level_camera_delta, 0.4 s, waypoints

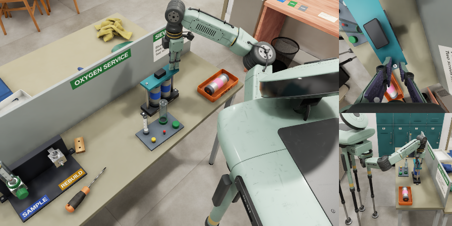R 34 767 900, 0 100 0, -34 0 94, 18. Base. Camera 961, 2 78 63, 100 -3 0

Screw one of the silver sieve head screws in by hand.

R500500499500394499500 B500500500
